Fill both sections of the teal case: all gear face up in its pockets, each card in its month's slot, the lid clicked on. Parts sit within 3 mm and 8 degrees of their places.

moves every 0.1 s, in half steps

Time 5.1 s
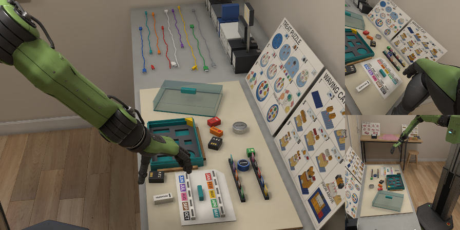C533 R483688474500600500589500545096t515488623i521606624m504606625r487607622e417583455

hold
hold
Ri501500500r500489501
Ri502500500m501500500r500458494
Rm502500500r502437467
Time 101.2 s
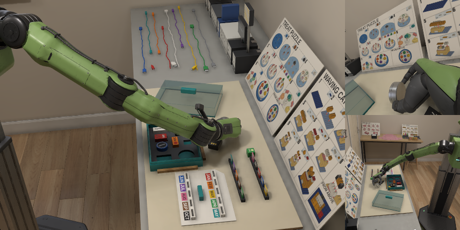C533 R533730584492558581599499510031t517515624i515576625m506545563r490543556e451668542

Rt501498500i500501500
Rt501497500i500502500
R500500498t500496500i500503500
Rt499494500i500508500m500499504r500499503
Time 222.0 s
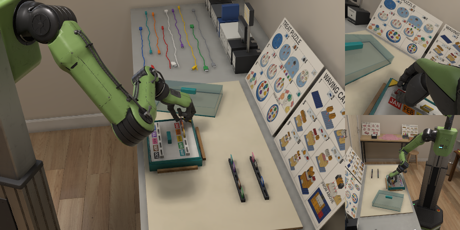C533 R495723588505599511599494512015t515532624i524562626m506562625r490540563e464672505

hold
Rr500500502
hold
hold
R498484502498500498500t500499500m500501500
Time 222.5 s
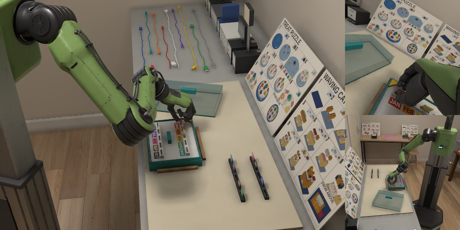C533 R495723588505599511599494512015t515532624i524562626m506562625r490540566e464672505

R500468500499500494500
R508464500506492491500
R522474495510482490500
R542490489511474488500
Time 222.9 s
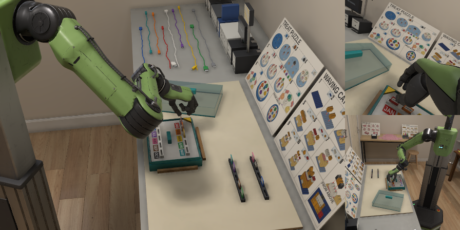C533 R498717587510598516597487519016t515531624i524562626m506563625r490540566e470664501

R563502486506472491500
R578512483503474495500
R585516480500476500500
R588518475497478505500
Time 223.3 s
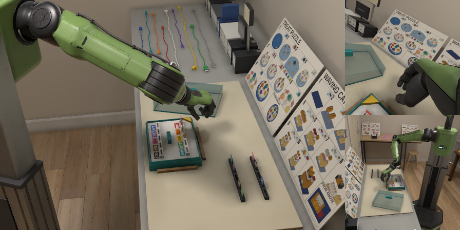C533 R515719583509598520591484537016t515531624i524562626m506563625r490540566e485639501

R588518473494480509500
R587514471489484512500
R583510470487486513500
R569506477489488512500
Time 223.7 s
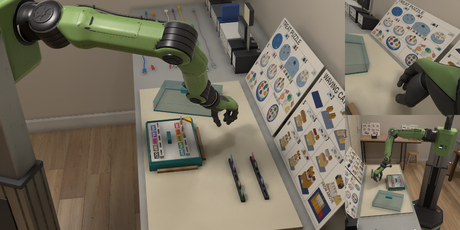C533 R530722577500599514588493547016t515531624i524562626m506563625r490540566e495619515

R552502479490492510500
R530500486
R512498494495500503500
R502500498
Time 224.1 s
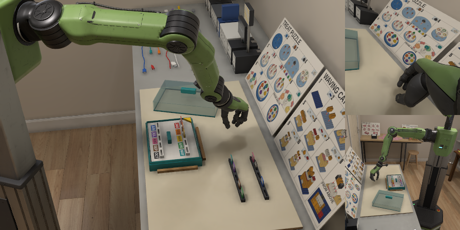C533 R538722574494599509586500551016t515531624i524562626m506563625r490540566e497614522

hold
hold
hold
B500500496
B500500485
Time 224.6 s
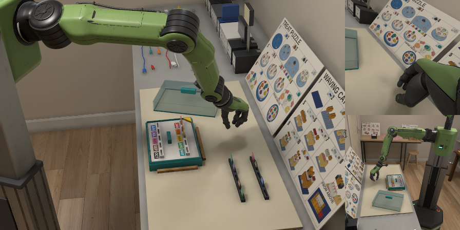C533 R538722574494599509587501550016t515531624i524562626m506563625r490540566e497614523

B500500468
R501500496 B500500452
B500500440
R501500496 B500500432
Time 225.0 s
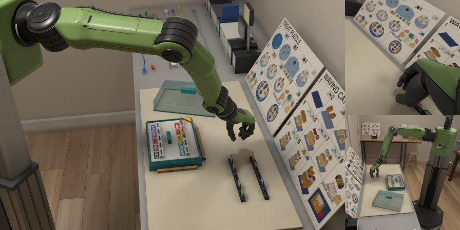C533 R541723552495599509592501539016t515531624i524562626m506563625r490540566e494614507

R498500498 B500500427
B500500427
B500500433
B500500443
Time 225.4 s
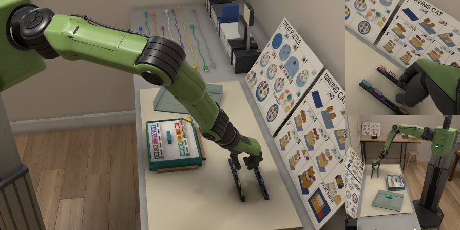C533 R541723516498599510598500519016t515531624i524562626m506563625r490540566e485614481

R500498502 B500500454
R501498504 B500500469
B500500486
R499498506
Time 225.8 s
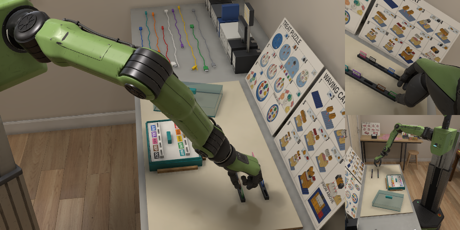C533 R538723499499599511600500510016t515531624i524562626m506563625r490540566e479614469

hold
hold
R500500498
hold
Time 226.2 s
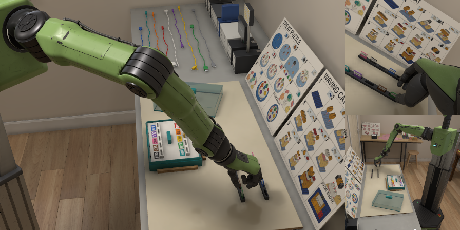C533 R538722500499599510600500510016t515531624i524562626m506563625r490540566e479614470

hold
hold
R499498506
R500496508500498498500
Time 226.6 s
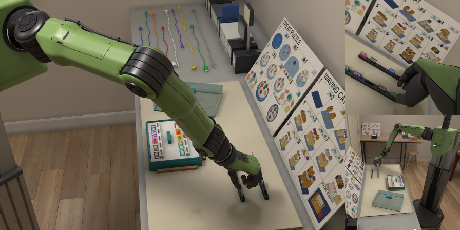C533 R538722500499599510600500510016t515531624i524562626m506563625r490540566e480614470

R500496508
hold
hold
hold
R500504500
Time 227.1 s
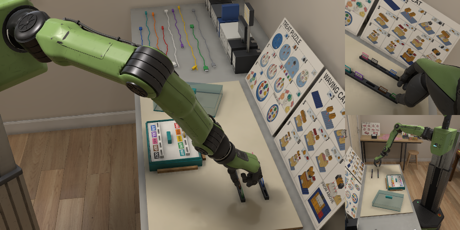C533 R538722501499599510599500511016t515531624i524562626m506563625r490540566e480614470

R500518500e500518500
R500534500e500534500
R500542500e500542502
R502538500e500538502
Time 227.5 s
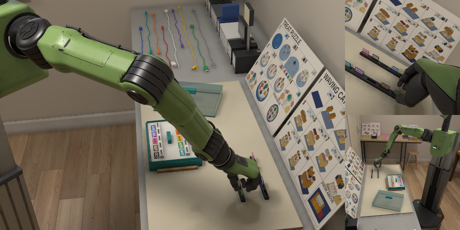C533 R538728501499599510599500510016t515531624i524562626m506563625r490540566e480620470

R500524500e500524502
hold
hold
hold
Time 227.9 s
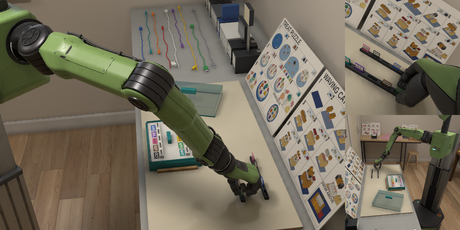C533 R538731501499600510599500510016t515531624i524562626m506563625r490540566e480623470

hold
R500500500
Rt500505500i500494500m500495500
hold
Rt500505500i500493500m500495500
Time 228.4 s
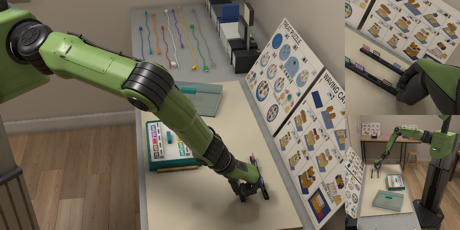C533 R538731501499599510599500511007t515535624i524557626m506558625r490540566e479623470

Rt500505500i500493500m500495500
Rt500505500m500495500
Rt500505500m500494500
Rt500502499i499495498m500499499
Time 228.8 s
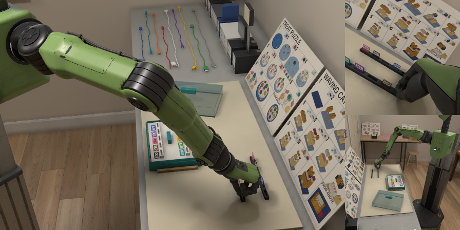C533 R538731501499599510599500510000t515538625i525552626m506553626r490540566e479623470

Rt501506497i498494498m500498498r500500498
Rt501510496i498493497r500500497
Ri498494498r500500497
Rm500498499r500500497
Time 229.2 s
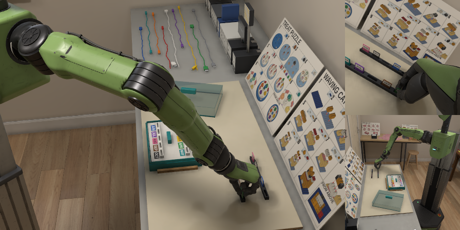C533 R538731501499599510599500510000t515539624i524552626m506553625r490540563e480623470

R500494500i498493498r500500497
R500482500t501508498r500500497e500480502
R500464500e500466500
R498454500t501509497r500501497e500456500
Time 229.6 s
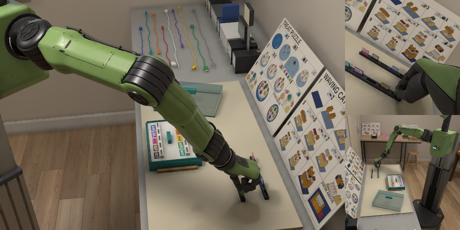C533 R538726501499599510599500511000t514539624i524550626m507554625r490541560e480619470

R498456500i499496499m499497499e500456500
R498470500e500468500
Rt502509497m500496498r500501498e500486500
R500498500
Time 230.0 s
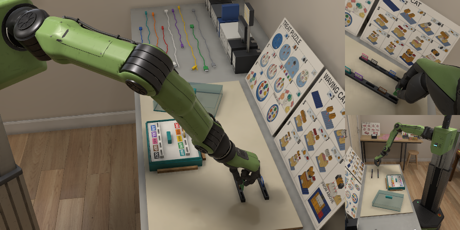C533 R538721501499599510599500510000t514539624i524551626m506554625r490542557e480613470

hold
hold
R483488534505502487500
R465476569509506474500
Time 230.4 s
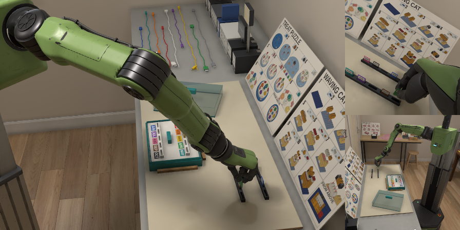C533 R536720506505599512599494509000t515539624i524551626m507554625r490542556e478614468

R449468588508510472500
R443466589507512474500
R443464589504514481500
R441460592503516487500
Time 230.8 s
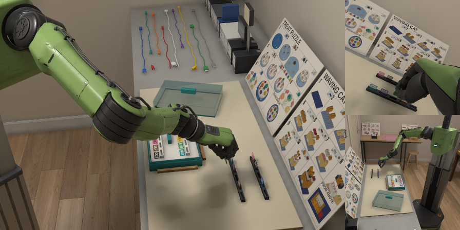C533 R527713521522597514598478501000t515539624i524551626m507554625r490542556e464634457

R441458590501518494500
R441454588500518500500
R440450584499514506500
R439448580499510513500
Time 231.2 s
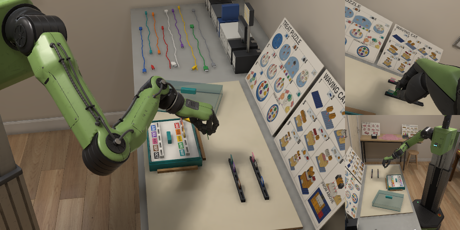C533 R513702542523597512597479488000t515539624i524551626m507554625r490542556e451664467

R438450576499504516500
R439452572498500521500
R447458560498496519500
R459466547499494516500
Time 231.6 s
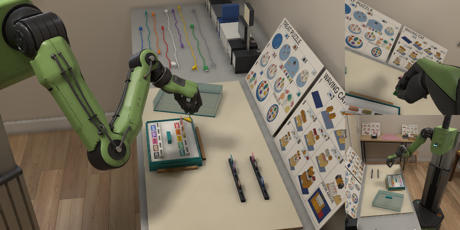C533 R501692556510599511599491489000t515539624i524551626m507554625r490542556e448682490

R475482526
R490492510499498506500t503509497r500501500
R496498503
hold
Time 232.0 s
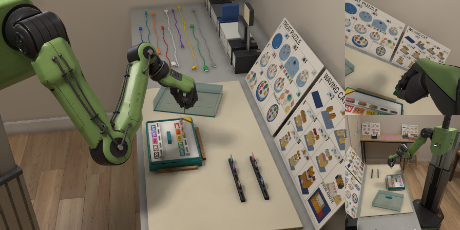C533 R498690558506599511599495490000t515539624i524551626m507554625r490543556e448685498

hold
hold
R500516498500496498500
R500530498502492498500
